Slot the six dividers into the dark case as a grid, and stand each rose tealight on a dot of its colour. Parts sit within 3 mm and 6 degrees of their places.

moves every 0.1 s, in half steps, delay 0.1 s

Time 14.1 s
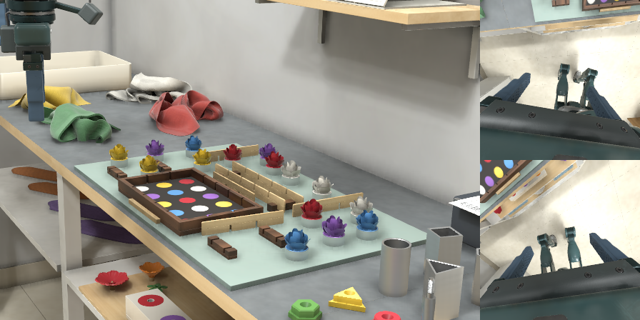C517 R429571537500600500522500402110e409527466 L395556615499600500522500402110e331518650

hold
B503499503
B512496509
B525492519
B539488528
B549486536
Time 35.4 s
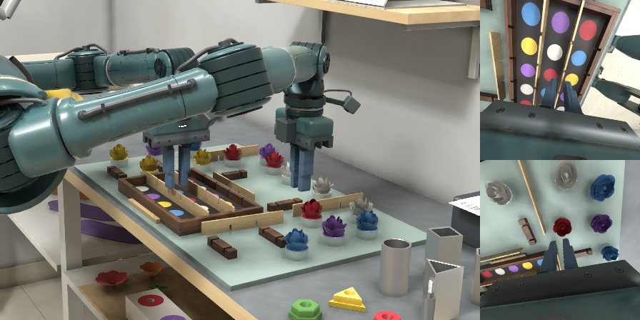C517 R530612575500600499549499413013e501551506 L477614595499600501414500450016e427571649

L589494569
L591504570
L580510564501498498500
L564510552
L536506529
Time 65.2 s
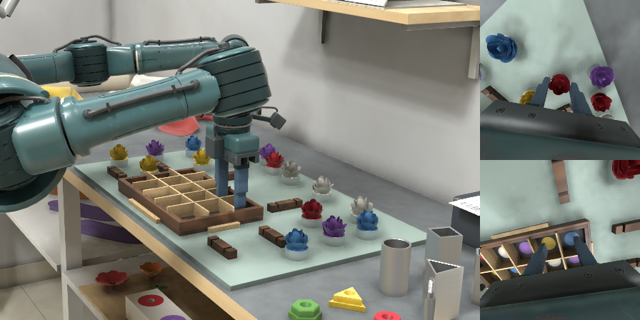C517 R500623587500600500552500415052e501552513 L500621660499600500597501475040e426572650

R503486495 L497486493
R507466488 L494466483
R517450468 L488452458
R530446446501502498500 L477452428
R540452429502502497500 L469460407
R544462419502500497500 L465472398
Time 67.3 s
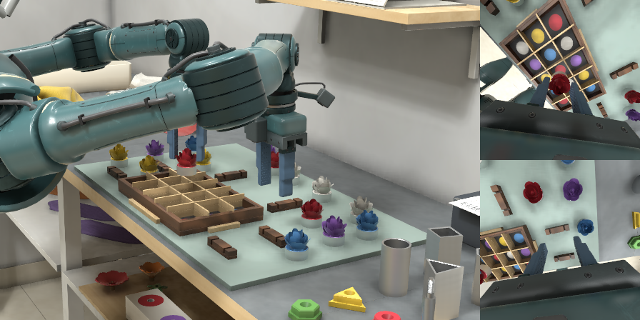C517 R518605554504600502552500414052e499548479 L480606596499600501597501475040e427564648

L500552500
L500550500
L500540500
L502528501
L500514500
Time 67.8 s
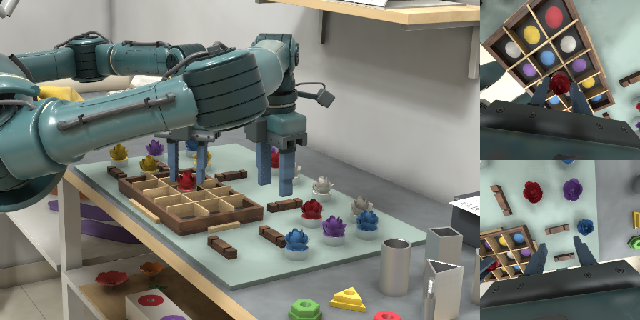C517 R518605554504600502552500414052e499548479 L480617596499600501597501475040e427570649

hold
hold
L500502500500500500513
hold
hold
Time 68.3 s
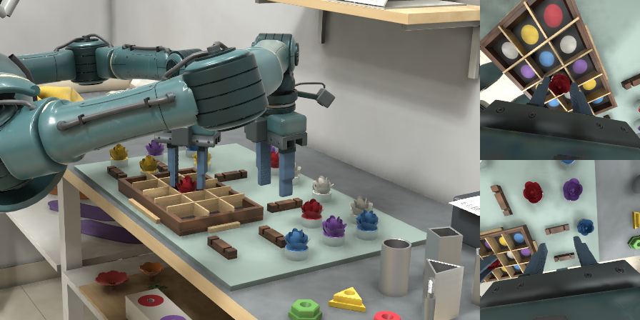C517 R518605554504600502552500414052e499548479 L480619596499600501597501475049e427571649

hold
R503502518502500497500 L499484506
R509504552504500493500 L495458516
R514506585506500490500 L489444538
R517506608508500486500 L480448565
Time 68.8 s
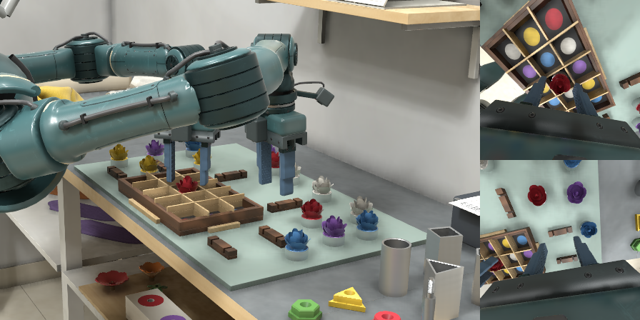C517 R519606558506600504552500414052e500548483 L480615598499600501597501475053e426569650

R519508616510500483500 L473464589e445484549
R521508622511500481500 L468480600e436492553
R521508622512500479500 L468492604e434496549
R521508622512500479500 L468498604
R522506620513500478500 L469500603
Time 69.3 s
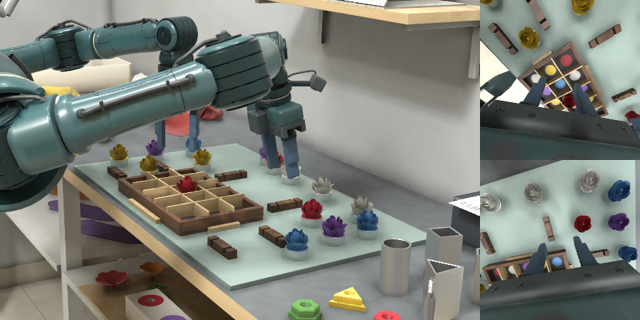C517 R524608591522597513552500414052e500549512 L472607622499600501597501475053e409566664

R521506622513500478500 L469500603
R521506622512500479500 L469500603
R522508620510500483500 L468500604
R520508612510500487500 L468502604
R515512595506500490500 L469506603e446500517
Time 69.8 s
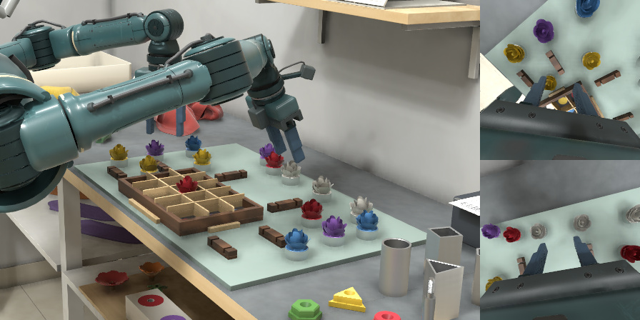C517 R529610619536591521552500414052e494553534 L465606646499600500597501475053e396568670

R512510565504500493500 L473516589
R505504531 L479530567
L486532538
L495518516
L500504504
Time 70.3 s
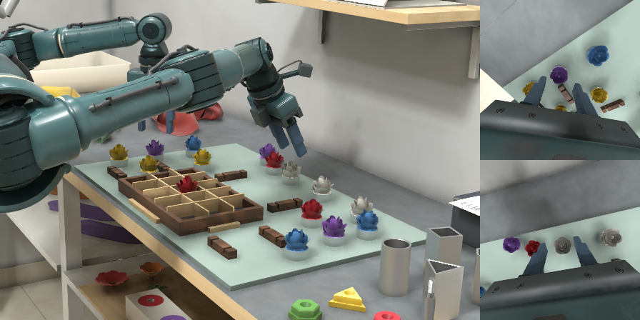C517 R531611634540588524552500414052e485560549 L458612666499600500597501475053e385570673

hold
hold
R500524500 L499520497
R500546500 L499542497
R500552500 L498546499
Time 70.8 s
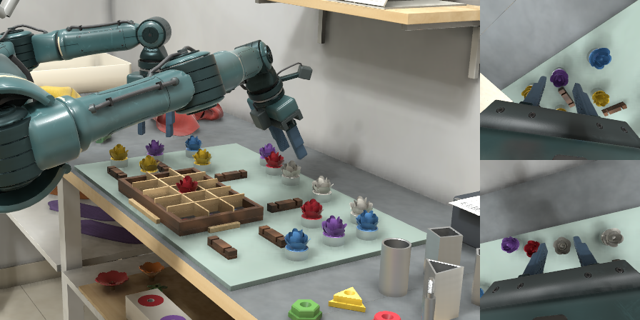C517 R530614633540588524552500414052e485560549 L458615666498600500597502475053e385571673

R503534499 L500534500
R501518498 L500516500
L500508500
hold
hold
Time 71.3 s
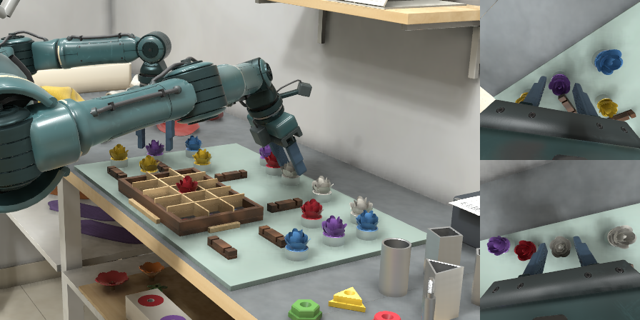C517 R531621633540588524552500415052e486564548 L458621666499600500597502475053e384574673

R500500500500500500484
hold
hold
hold
R498496499
R492480498500496500500
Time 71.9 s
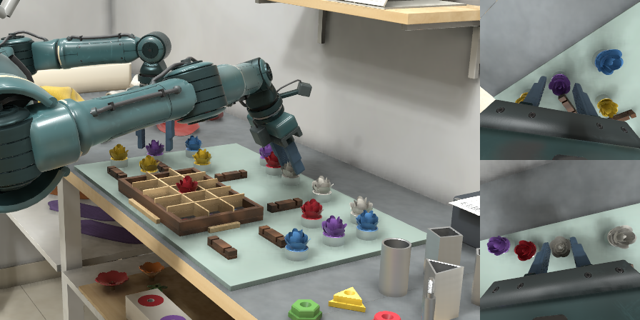C517 R531621633540588524552500415039e486564548 L458621666499600500597502475053e384574673

R480462495500490500500
R452452487500482500500
R421454481500476500500e525440447
R403464475500472500500
R398476472499468502500
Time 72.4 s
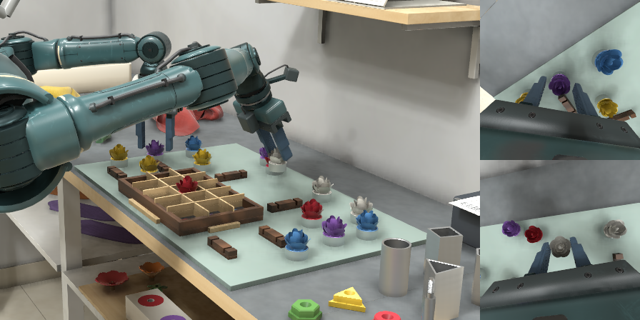C517 R521612631538588529561500421039e490555541 L458621666499600500597501475053e384574673

R396486471499466502500 L500500500
R394490472499464502500
R391492472500464500500
R393492473500464500500
R394492472499464502500
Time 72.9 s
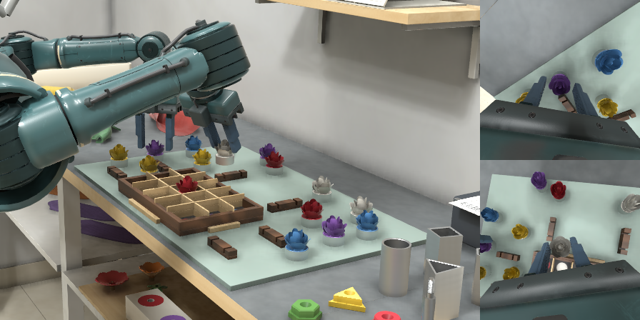C517 R491608622526588540584500445039e494545528 L458621666499600500597501475053e384573673

R394492472499466502500e498480485
R392492471500468500500e494478490
R395492470500470500500e492482498
R409494474499476502500e492486502
R428496480499484502500
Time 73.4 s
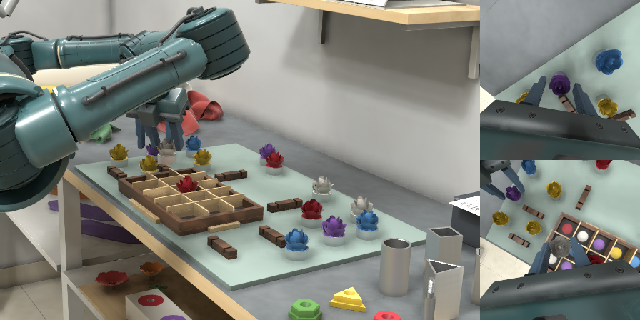C517 R467606615515588545595500469039e493541525 L458621666499600500597501475053e384573673

R458498489
R484498495500496500500
hold
hold
R502522501
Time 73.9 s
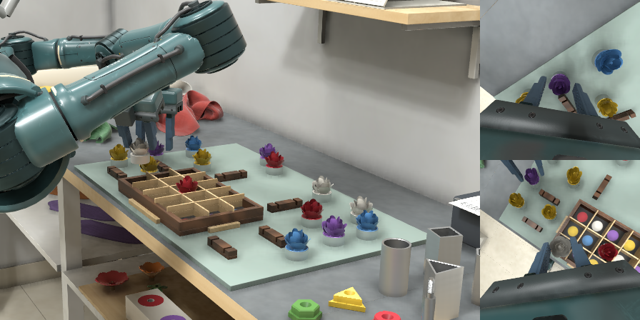C517 R457605612511588546597500477039e492540526 L458621666499600500597502475053e384574673

R502544501
R500556500
R501552498
R498542499
R500530500
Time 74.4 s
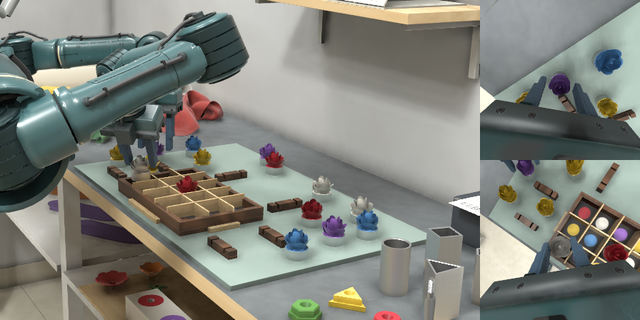C517 R457616612510588546597501477039e494545529 L458621666499600500597501475053e384574673

R500516500
hold
hold
R500500500500500500500
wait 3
R500500500500500500513 L500500500500500500484
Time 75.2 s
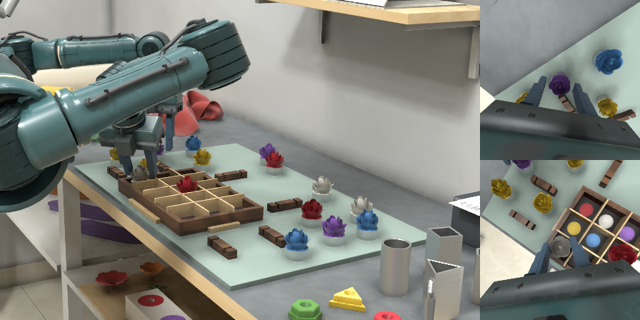C517 R457618612510588546597501477039e494546529 L458621666499600500597502475053e384574673

hold
hold
hold
R500498500
R503478499
R510450499497502501500
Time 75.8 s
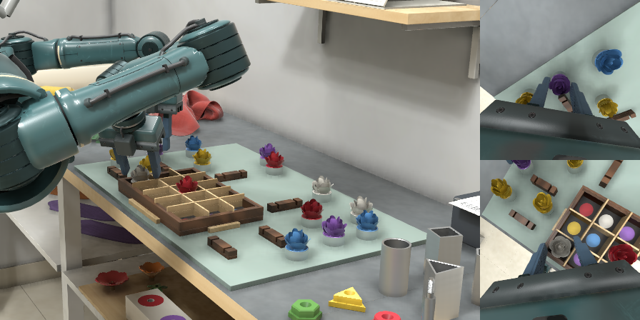C517 R457618612510588546597501477052e494546529 L458621666499600500597502475039e384574673

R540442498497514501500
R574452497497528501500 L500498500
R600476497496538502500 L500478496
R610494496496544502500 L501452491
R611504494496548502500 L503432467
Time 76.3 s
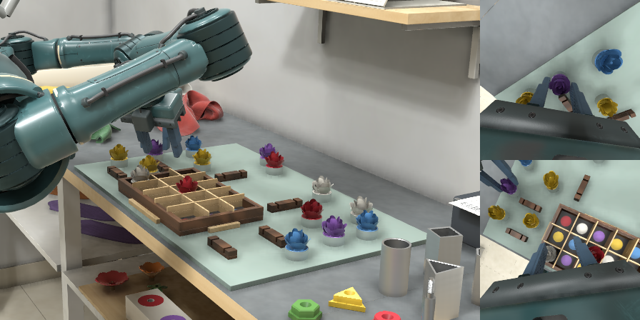C517 R473607612518590541590501457052e495543523 L458618666499600500597502475039e384572673

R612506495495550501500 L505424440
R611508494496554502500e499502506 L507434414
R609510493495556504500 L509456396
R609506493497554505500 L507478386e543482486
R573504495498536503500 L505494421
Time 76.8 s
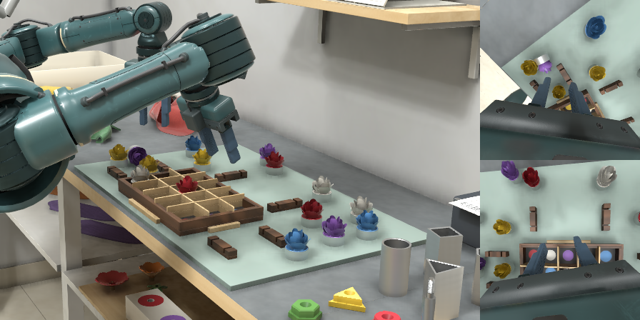C517 R499609611531591526564500424052e495544523 L460603649499600501597501475037e391567671

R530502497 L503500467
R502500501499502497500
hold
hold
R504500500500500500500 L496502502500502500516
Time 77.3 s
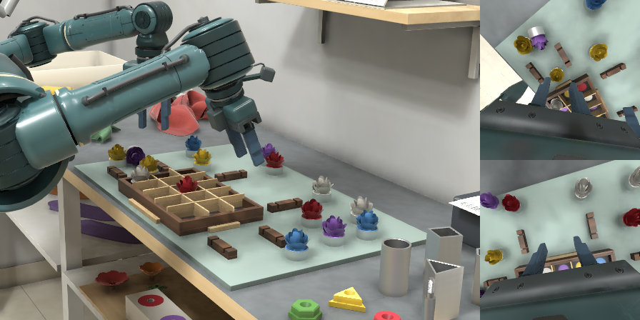C517 R509610610534592520551500414052e495545525 L460602639499600501597501475037e395566670

R529502499499504502500 L479510516500512500500
R556504496497510505500 L460518532500526500500
R579504496495518509500 L452522541500536500500
R594504495497522510500 L452522541500538500500
R601504495496524511500 L450524540500540500500
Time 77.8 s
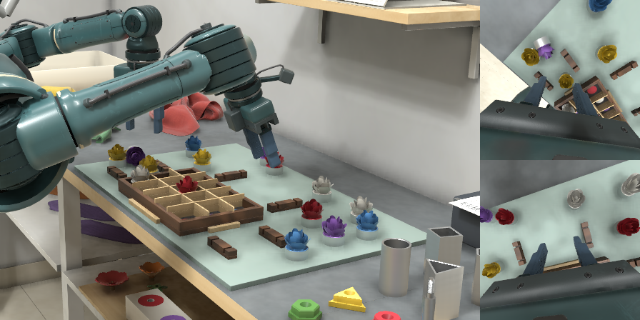C517 R522610609532594515543499410052e496550528 L453606646499600501590501457053e383569673

R601506495497524510500 L450522540500540500500
R585508497498518508500 L450522540500538500500
R569510497498512503500 L454522538500532500500
R540506498 L470514524500518500500
hold
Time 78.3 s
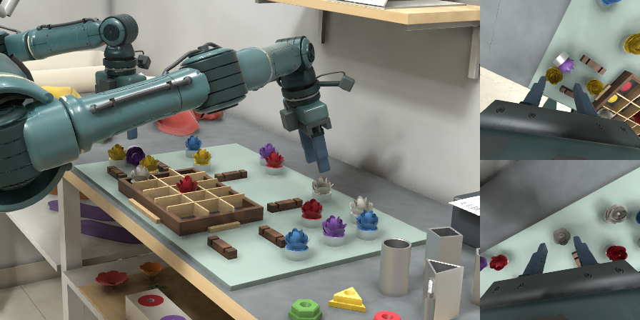C517 R544612608527596507528499404052e492559539 L440612656499600500572501431053e368572675

hold
hold
R499520502 L500504500501514503500
R499542502502500501500 L500508500501528503500
R500548500 L500508500500534500500
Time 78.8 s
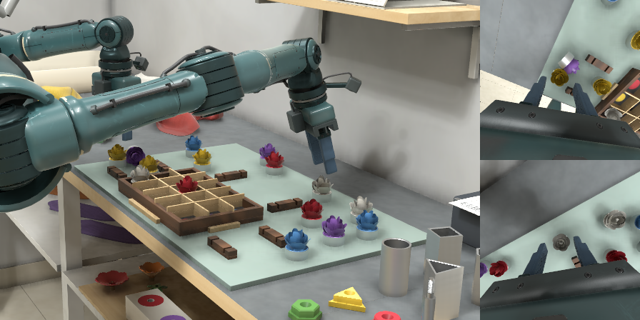C517 R544613609527596507528499404052e492559539 L440612656499600500569501428053e369572675

R501534498 L500506500500534500500
R498518499 L498506499500534500500
L500506500500534500500e499498502
L500506500500534500500
L500508500500532500500
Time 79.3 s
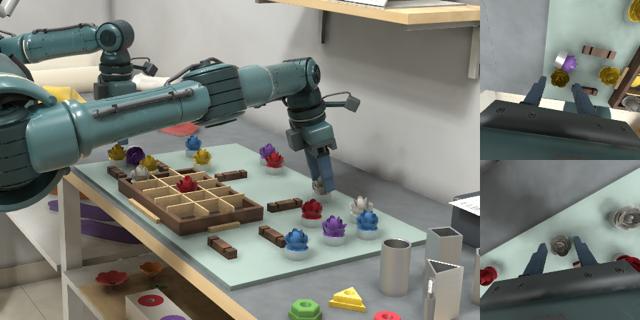C517 R544621609527596508528500404052e494563538 L440614656498600500544501410053e369573675

L498518499500524500500
L498524499500514500500
L498528499
L500526500
L500516500500500500500
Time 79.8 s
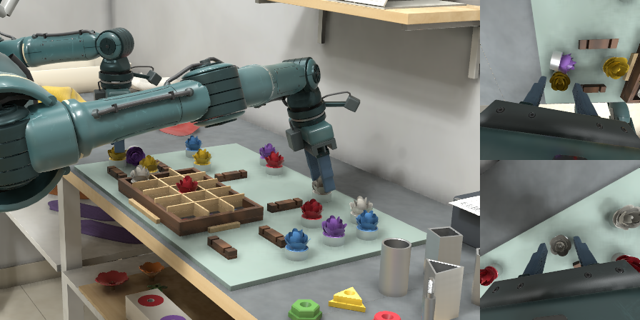C517 R544621609527596508528500404052e494562538 L439619656498600500527501404053e368574675

L500506500
hold
hold
L500500500500500500484
hold
hold
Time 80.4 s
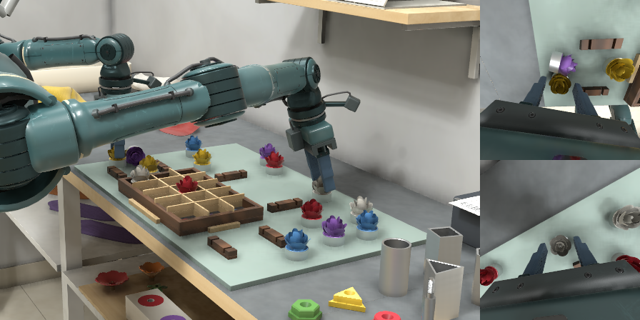C517 R544621609527596508528500404052e494562538 L439621656498600500527501404045e368575675

hold
L500486500
L500460500
L506430494500502500500
L512408484500506500500e529464499
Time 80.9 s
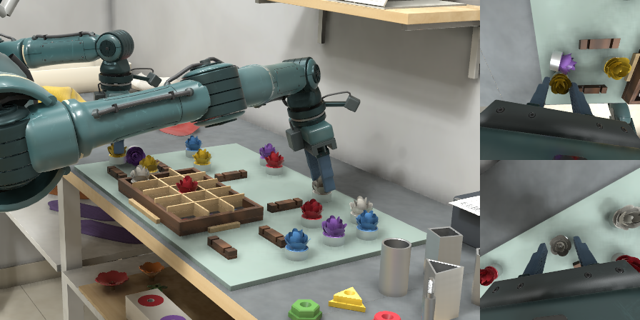C517 R544621609527596508528500404052e494562538 L439617656498600500527501404039e368574675

L529416464500514500500
L549450434500526500500
L564484412500534500500
L567504407500540500500e593480481
L567512407500540500500e590474474
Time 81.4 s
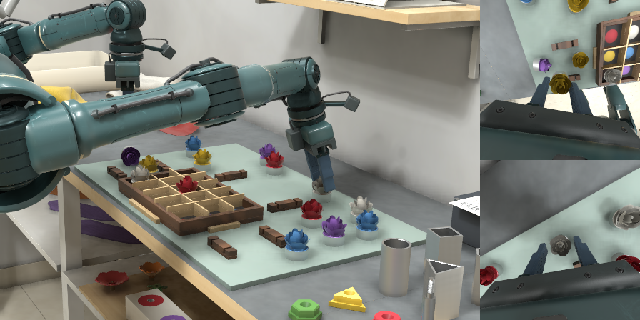C517 R544621609527596508528500404052e494563538 L449602643499600501510501401039e383567673

L567512407500540500500
L564512412498534499500
L557512424498526499500
L539508446500516500500
L518504474500508500500
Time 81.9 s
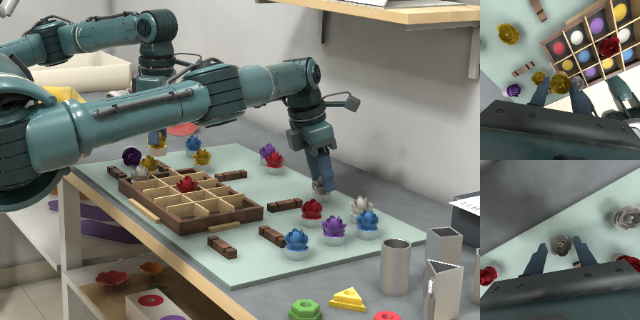C517 R544621609527596508528500404052e494562538 L466605619498600501477500403039e409564663

hold
hold
L500500500
L500512500
L500532500
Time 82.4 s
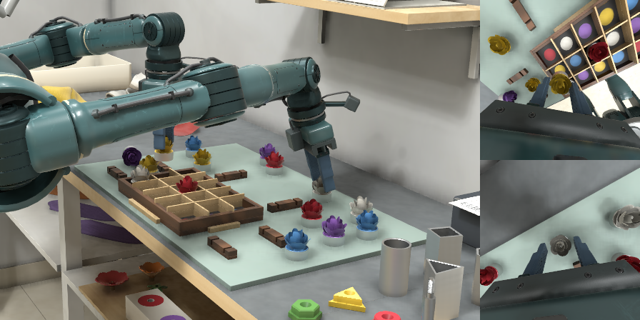C517 R544621609527596508528500404052e494562538 L468605617498600501475500403039e410564663

L499548502
L499552502
L500546500
L500534500
L500522500
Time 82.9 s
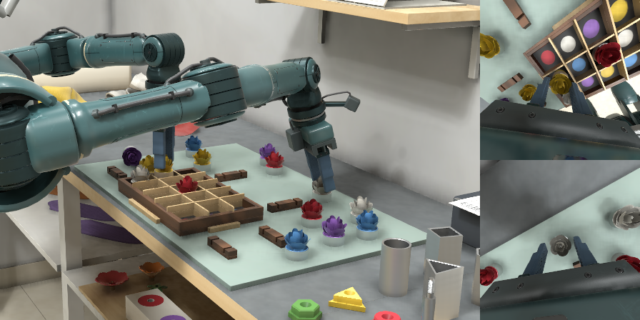C517 R544621609527596508528500404052e494562538 L467616618498600501475500403039e409570664

hold
hold
hold
R500500500500500500484 L500502500500500500513
hold
hold
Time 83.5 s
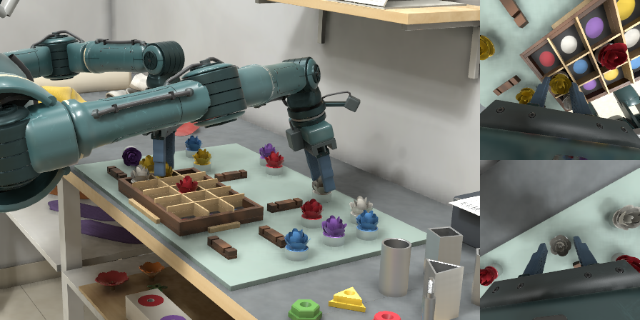C517 R544621609527596508528500404050e494562538 L467618618499600501475500403040e409571664

hold
L499484502499498497500e497486501
L497458505499492497500e495470501
L494446515499478495500e484470507
L487456530499456490500
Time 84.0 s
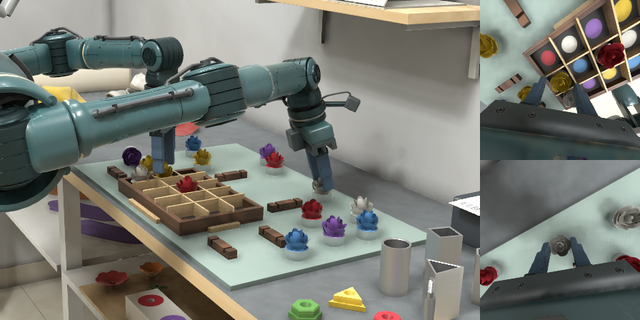C517 R544621609527596508528500404039e494562538 L467615618500600501477501403052e408569664

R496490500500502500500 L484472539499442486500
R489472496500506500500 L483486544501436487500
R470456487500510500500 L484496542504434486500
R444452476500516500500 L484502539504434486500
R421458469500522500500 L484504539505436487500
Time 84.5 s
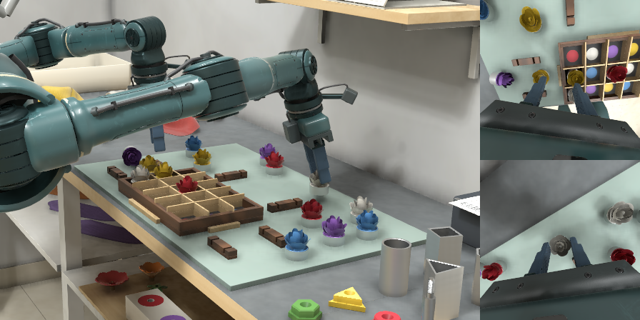C517 R541616607527596507525500403039e494559535 L464608627510599504526502403052e398566669

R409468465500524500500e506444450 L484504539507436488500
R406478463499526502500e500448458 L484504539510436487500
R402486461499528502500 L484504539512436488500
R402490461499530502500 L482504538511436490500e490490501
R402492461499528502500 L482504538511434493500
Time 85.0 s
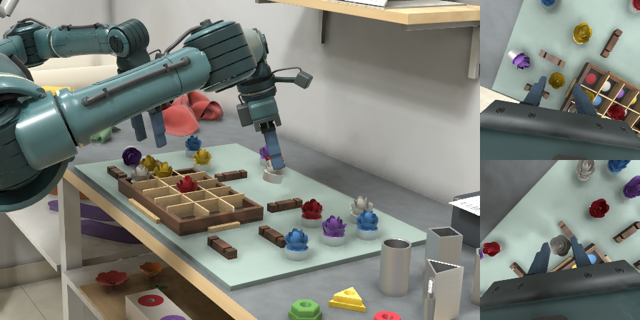C517 R519608598528596502503501400038e496545523 L459609638516597520574502433052e391566671

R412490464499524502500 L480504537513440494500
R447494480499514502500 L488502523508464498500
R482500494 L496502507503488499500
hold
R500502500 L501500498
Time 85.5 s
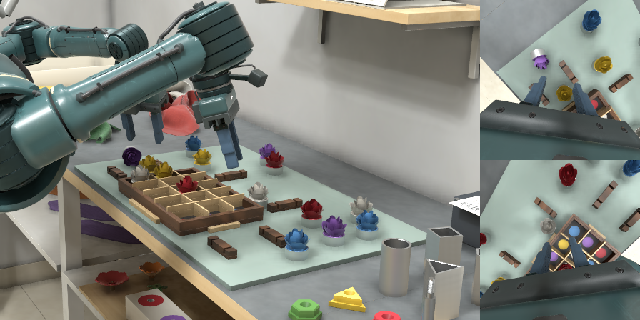C517 R502606591528596497487501401036e495539519 L456610644509594533595502468052e390565671

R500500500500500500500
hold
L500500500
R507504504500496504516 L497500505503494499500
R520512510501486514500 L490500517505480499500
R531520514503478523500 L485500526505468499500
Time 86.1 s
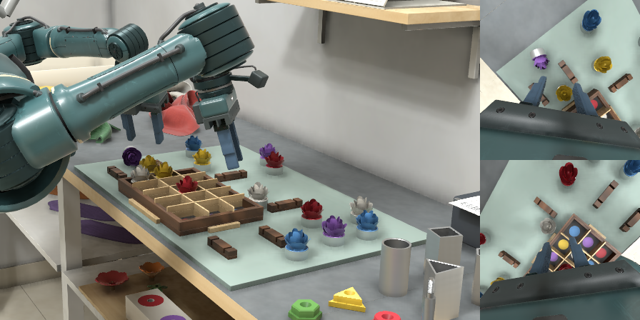C517 R502607592527596497488500401037e495540520 L456610645509594534595502468052e390565671

R535520516501472526500 L484500527507464500500e496482500
R532520517500472528500 L486502524508464498500e500470496
R532518517499474525500 L485500521508464498500e504468493
R527516514498478520500 L485502521507464500500e503474495
R514508508498488511500 L484502523509464501500e507472492
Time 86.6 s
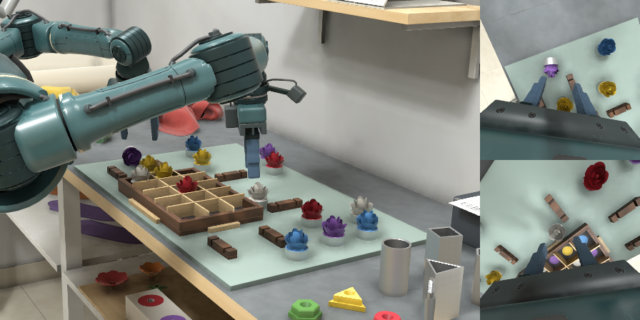C517 R511612596505600500510500400052e498550521 L452610651499591541600501499052e390561671

R503502502 L482504522508466502500e504472493
L481504524508468502500e501474494
L485506521506474501500e500482496
L493504512
hold
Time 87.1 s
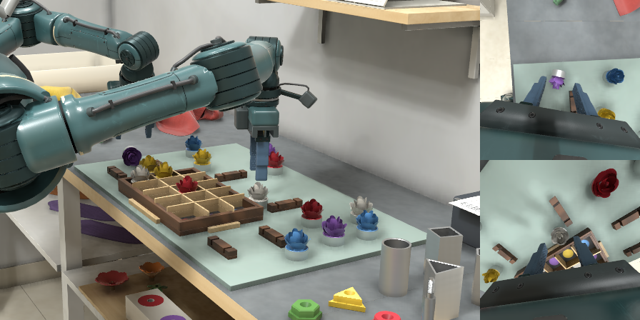C517 R512613597500600500515500401052e498552523 L447611657486588546596501528052e390555670

hold
R502522501 L499522502
R504542500 L497544501
R503548499 L499554502
R500534500 L500548500
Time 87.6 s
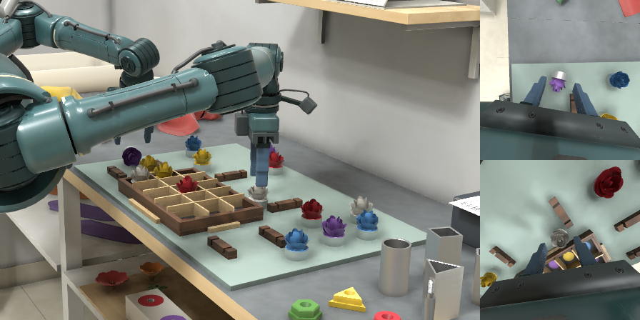C517 R513617597500600500515500401052e499555523 L447615657485588546596501529052e390556670

R500518500 L501538498
L500528500
R500500500 L500516500
hold
hold
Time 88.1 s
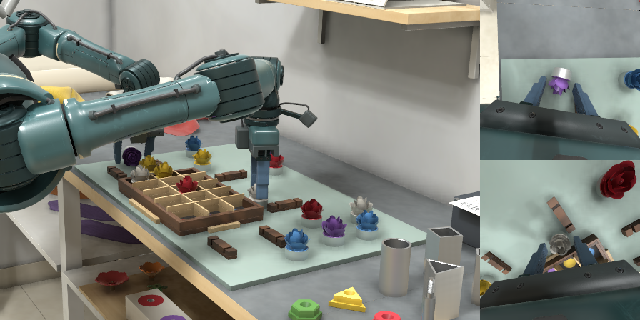C517 R513622597500600500515500401052e499557523 L447624657485588546596501529052e392561670

hold
R500500500501500498484 L500498500500500500484
hold
R500500500500500500500
hold
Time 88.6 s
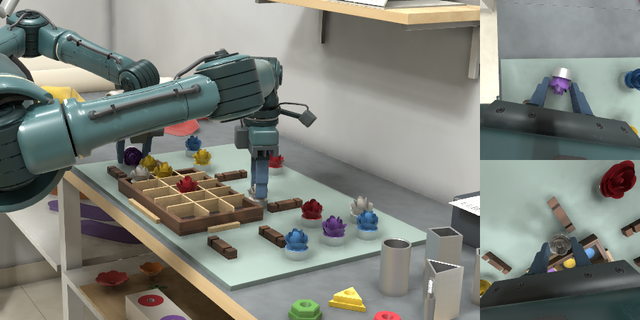C517 R513622597501600500515500401039e499557523 L447624657485588546596501529040e392561670

hold
hold
R500488500 L500498500
R498468499 L500492500
R490444497500506500500 L500484500497500498500
R477424491500514500500 L501478498492500498500
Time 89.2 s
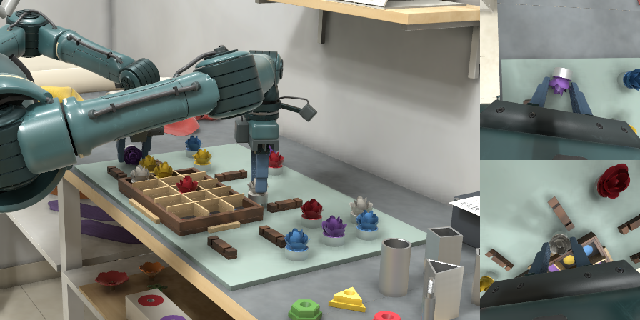C517 R512618597500600500515500401039e499555523 L447623657485588546596501529039e392560670

R459424483500524500500 L499474497484500495500
R441442474500532500500e493452468 L499474497475500492500e463490508
R427468470500534500500e494458466 L501478498468500491500
R420488466500536500500 L501484498464500490500
R422506467499530502500 L501490498462500489500
